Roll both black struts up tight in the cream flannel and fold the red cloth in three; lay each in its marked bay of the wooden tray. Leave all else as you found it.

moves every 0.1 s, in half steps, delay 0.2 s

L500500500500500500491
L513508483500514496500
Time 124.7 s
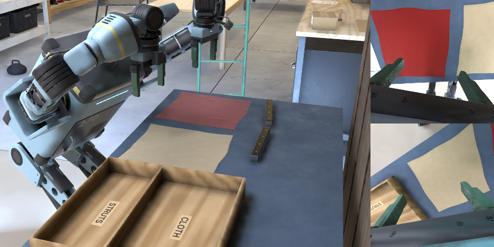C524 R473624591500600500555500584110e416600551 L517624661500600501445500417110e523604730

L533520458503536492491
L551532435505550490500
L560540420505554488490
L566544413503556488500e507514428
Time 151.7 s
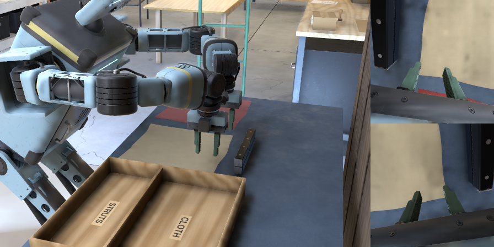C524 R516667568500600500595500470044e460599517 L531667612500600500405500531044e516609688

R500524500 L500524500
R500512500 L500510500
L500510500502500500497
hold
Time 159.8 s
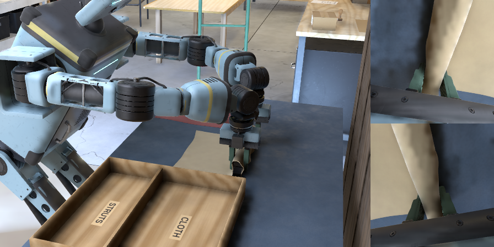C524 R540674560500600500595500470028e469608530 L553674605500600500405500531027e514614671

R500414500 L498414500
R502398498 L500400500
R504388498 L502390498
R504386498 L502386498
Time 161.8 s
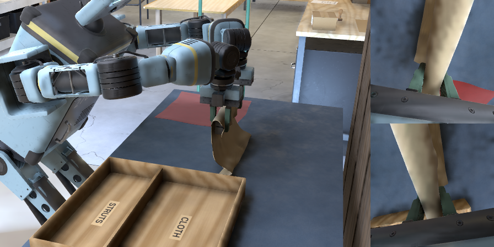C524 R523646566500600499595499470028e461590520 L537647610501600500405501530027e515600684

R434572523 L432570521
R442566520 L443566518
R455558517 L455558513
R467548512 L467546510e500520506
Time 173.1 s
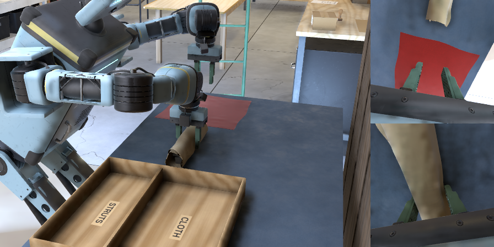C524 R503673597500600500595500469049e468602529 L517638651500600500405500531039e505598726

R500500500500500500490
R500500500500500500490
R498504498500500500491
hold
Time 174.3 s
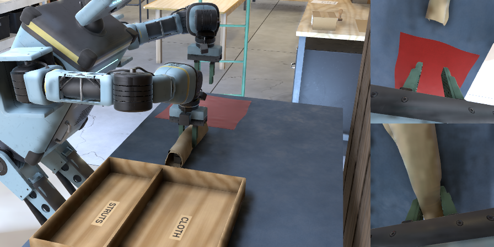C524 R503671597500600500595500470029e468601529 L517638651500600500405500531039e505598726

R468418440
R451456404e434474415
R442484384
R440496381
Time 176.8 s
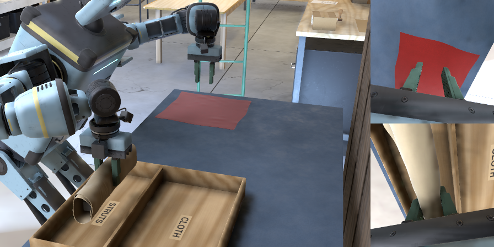C524 R454650500500600500596500473029e380607485 L517638651500600500405500531039e505598726

R514562497
R508560499
R502550500
R498540500
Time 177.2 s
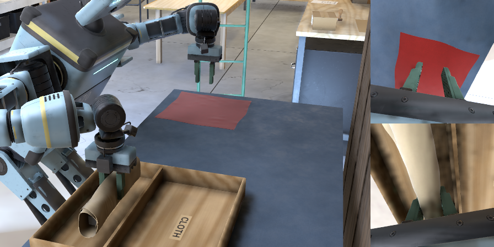C524 R457661500499600500596501473029e381608484 L517638651500600500405500531039e505598726

R492526501
R486518505
R481512507
R479508507
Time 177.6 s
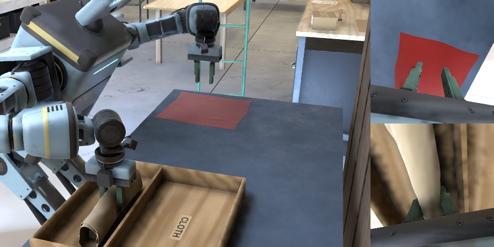C524 R456669500500600500596500474029e381609484 L517638651500600500405500531039e505598726

R486504505
R492502501500500500509
R494502500
R496504500500500500524
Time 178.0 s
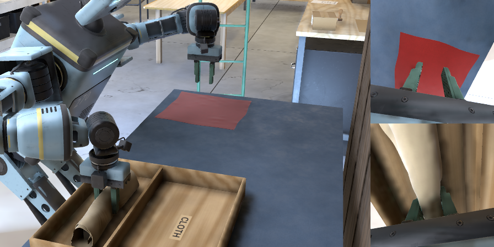C524 R453670501500600500596500474029e377610485 L517638651500600500405500531039e505598726

hold
hold
hold
R502496500
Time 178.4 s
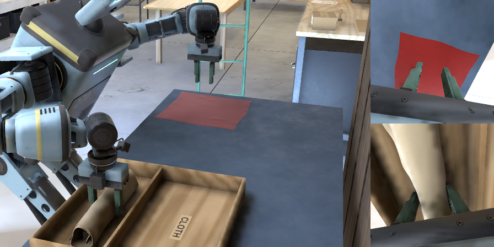C524 R452671501500600500596500473054e376610485 L517638651500600500405500531039e505598726

R500486500
R500470500
R500444500 L496498500
R502418504 L492498501
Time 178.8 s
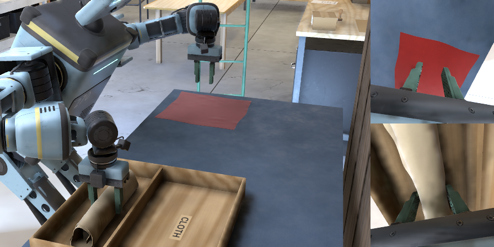C524 R452669501500600500596500473054e377610485 L517638651500600500405500531039e505598726

R508400523 L492496501
R519398545 L492496501
R534426581 L492498499
R546460612500502502497e596456497 L492498499
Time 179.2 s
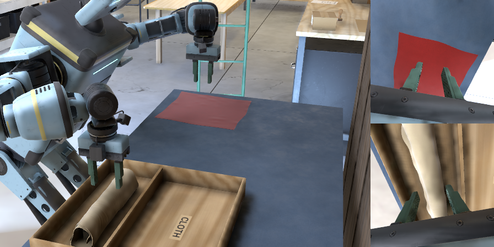C524 R453650504501600500596499473054e378608485 L515637651500600500405500531039e505598727

R553480626e612448502 L492496501
R555484628500502500496e619448513 L492496501e498494504
R555488630e627454525 L490498501e498488504
R555488630e629454539 L490498499e500492502
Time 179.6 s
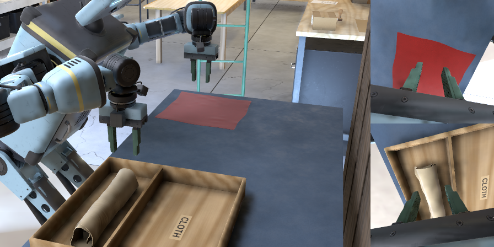C524 R463642528500600499596500473049e398599484 L513637651500600500405500531039e505597727

R555488630502502500500e629458551 L492498501
R557488628502502498496e624460565 L494498502
R557488630502502498500e619466577 L494498502
R553488628e610470588 L494498500
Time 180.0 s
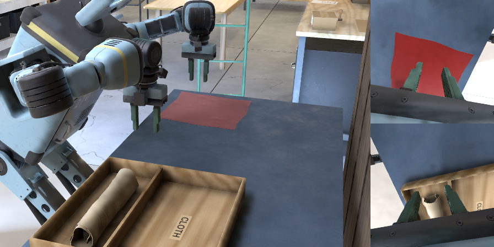C524 R475639556499600499596500471045e426589492 L511636651500600500405500531039e504596727

R550490618502502500500e594476589 L492498499
R545490603502502500495e574480584 L492498499
R536492585e555486570 L492498499
R527494564 L494498502
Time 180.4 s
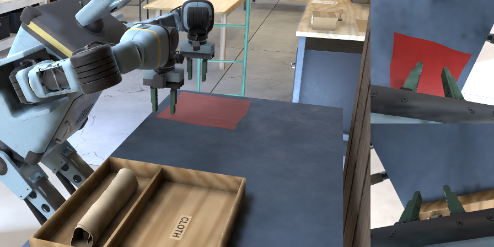C524 R485636582499600499595500470040e450582511 L510636651500600500405500531039e504595727

R516496533 L496498502
R507500511
hold
hold
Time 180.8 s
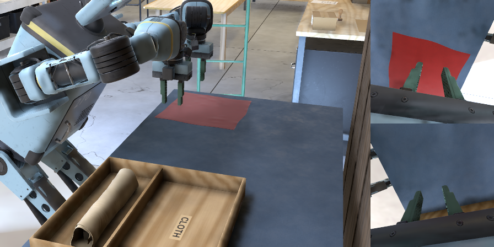C524 R490635594499600499595500470040e459579523 L509635652500600500405500531039e504595728

hold
B499503500
B498507500
B497511499
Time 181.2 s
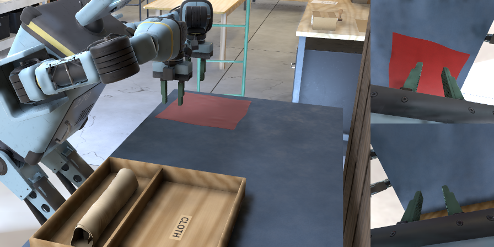C524 R490635594500600500595500470040e459580523 L509635652500600500405500531039e504595728

L500500502 B496515499
B496519499
B495523499
B493527499
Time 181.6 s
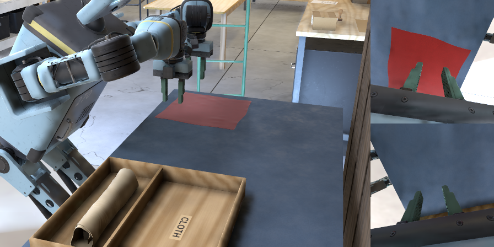C524 R491635599500600500595500470040e459580528 L509635657500600500405500531039e504595732

B492530499
R498498502 B492532499
B492534499
R500500500500502500500 B491536499
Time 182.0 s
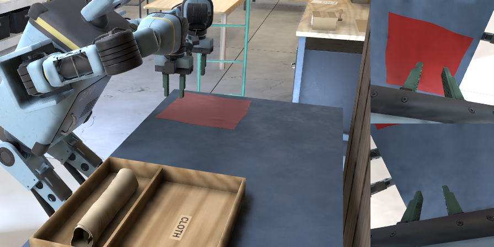C524 R491635611500600500595500469040e459580539 L510635669500600500405500531039e505595743

B491537499
B491538498
B491538498
B491537499
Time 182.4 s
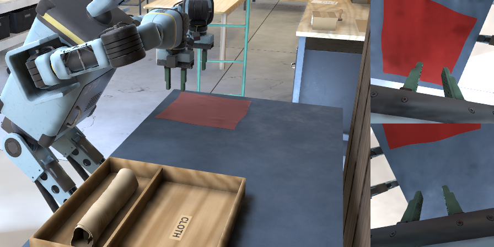C524 R492635627500600500595500468040e460580554 L511635685500600500405500532039e507595759

B491536499
B491535499
B492533499
B493530499
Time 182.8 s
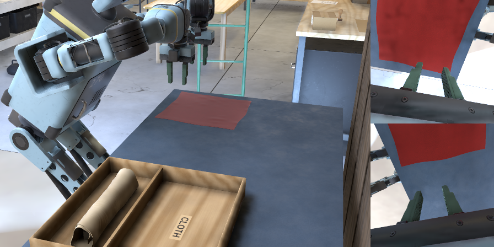C524 R493635643500600500595500468040e461580571 L513635701500600500405500532039e509595775

B494526499
B494523499
R500500498 B495519499
B496516499
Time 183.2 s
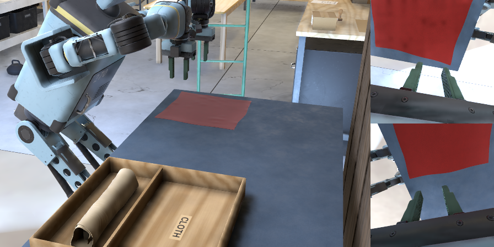C524 R495635656500600500595500468040e462580584 L514635713500600500405500532039e510595788

B497511499
B498507500
hold
hold
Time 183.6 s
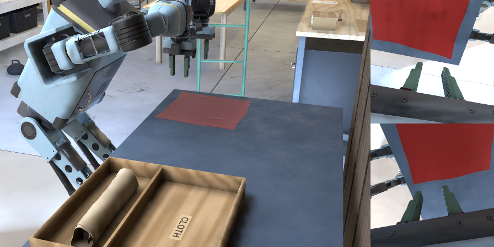C524 R495635662500600500595500467040e462580591 L514635719500600500405500533039e511595795

hold
hold
hold
R502536494 L504536494
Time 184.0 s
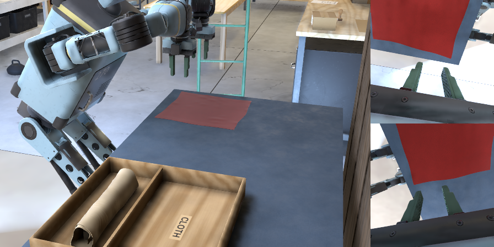C524 R495635662500600500595500467040e462580592 L514635719500600500405500532039e511595796

R507574486500502500500 L511574485500502500500
R509594483 L515594481
R509592483 L515592481
R507580486e505536490 L511580485500502500500e509532487
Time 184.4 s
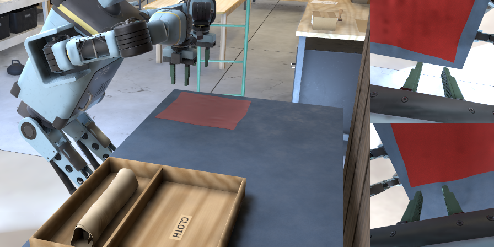C524 R496645660500600500594500467040e463584591 L516645718500600500406500533039e512599795

R505562490500502498500 L509562489e507522488
R502534494 L504534494
hold
L500498500
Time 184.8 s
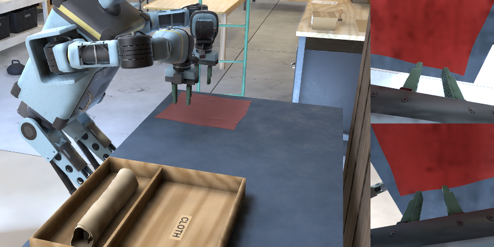C524 R497661657500600500594500466040e464592589 L518661715499600500406499534039e514606792

R500500502
R502506500 L502506500
R502530500 L502528500
R502554500 L502552500500500498500
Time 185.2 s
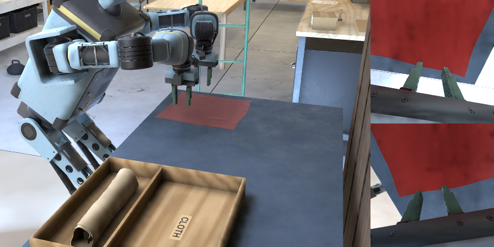C524 R497661657500600500594500466040e464593589 L518662715500600500406500534039e514607792

R500560500500500502500 L502560500
R500550500 L502552500
R500536500 L500536500
R500522500 L500522500
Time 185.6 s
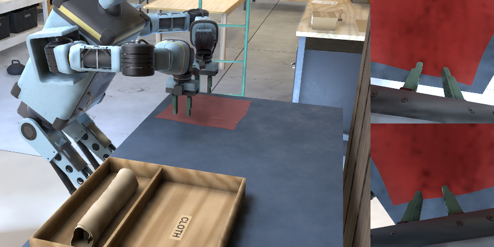C524 R497672657499600500594500466040e466599589 L518672715500600500406500534039e514611792

R500510500 L500510500
hold
hold
R500508498500500500490 L500508500500500500490
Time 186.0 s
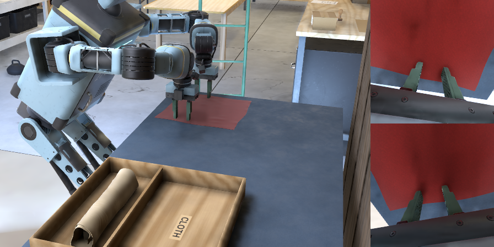C524 R497675657500600500594500466040e466601589 L518675715501600500406501534039e514614792

R500506498500500500490 L500506500500500500490
R500506498500500500490 L500506500500500500490
R500506500500500500490 L502506498500500498492
hold
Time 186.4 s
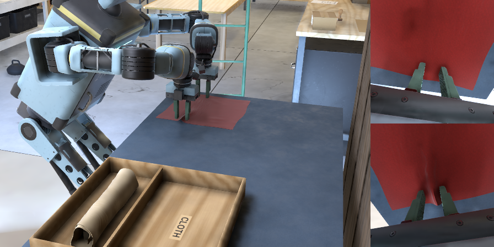C524 R497675657499600500594501466030e466602589 L518675715500600500406500534028e514614792

R500506500500500500504
L502506500
R500506498500500500490 L502506500500500500492
R500506498500500500490e498496498
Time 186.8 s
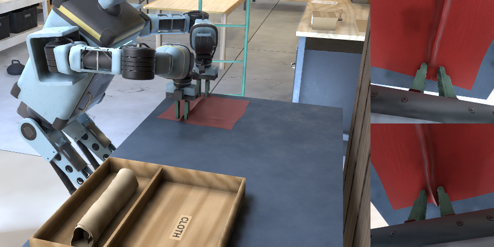C524 R497675657500600500594500466024e466602589 L518675714500600500406500535021e514614791

Re498496498
hold
R500506500500500500493 L502506500500500500493
R500506500500500500493 L502506500500500500493
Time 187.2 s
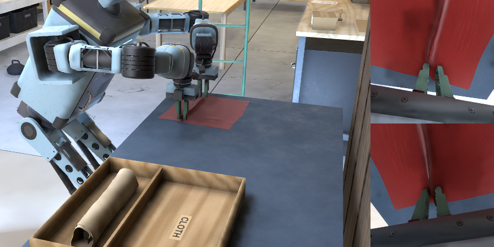C524 R497675657500600500594500466014e466601589 L518675714500600500406500535014e514613791

L500506502500500500504
R500506500500500500504 L500506502
R500506500500500500495 L500506500500500500495
hold
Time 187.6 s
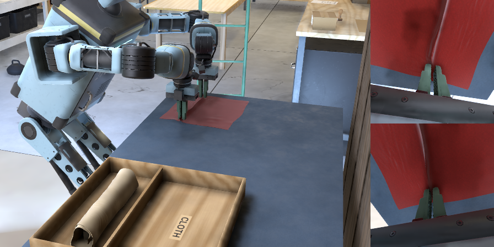C524 R497675657500600500594500466005e466601589 L518675714501600500406501535007e514613792

hold
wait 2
R498502500 L500502502
R498500500 L500498502
R498498498
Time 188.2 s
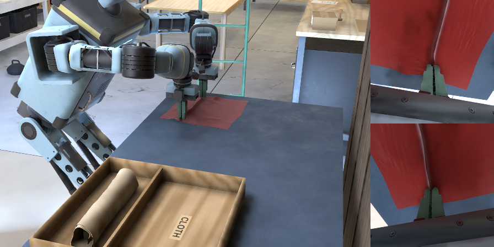C524 R498675657500600500594500466002e466601589 L518675714501600500406501535001e514613792

hold
hold
R500500500
R500498500 L502496500
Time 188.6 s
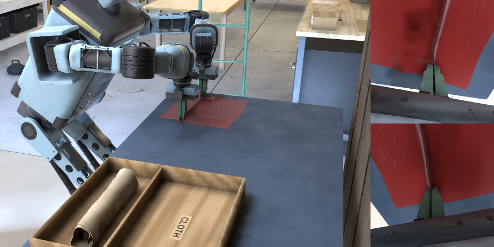C524 R497675657500600500594500466002e466601589 L518675714501600500406501535001e514613792

R502478498 L504478500
R506454496 L506456498500498500500
R511430493 L511432493
R517414487 L515414487e505454488
R524406476 L520404477
